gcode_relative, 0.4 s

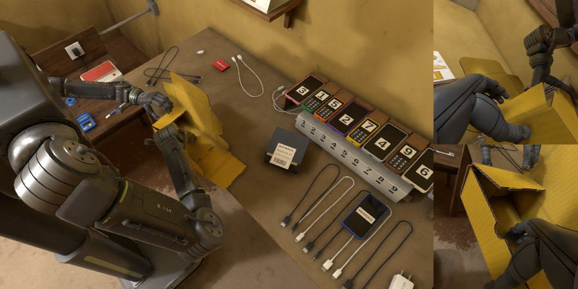R 336 -29 872, -13 -7 -99, 78 60 -14, 81, tips 13 -6 103, 18 89 104, 4 90 105, -10 90 102, -23 88 86. L 362 102 936, 24 -78 -58, -36 49 -80, 54, tips 22 -3 104, 18 -70 106, 3 -70 106, -11 -70 102, -23 -70 93. Base. Camera 167 -533 1668, 29 46 -84, 77 -64 -9

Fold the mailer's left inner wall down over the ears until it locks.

T1 G91 G1 X0.0 Y0.0 Z0.0 A0.0 B0.0 C0.0 S80.3
T1 M100 (thumb) 0.0 0.4 0.1
T2 G91 G1 X-0.8 Y-6.4 Z-3.9 A14.5 B1.9 C-4.7 S37.3
T2 M100 (thumb) -4.5 -3.5 0.1
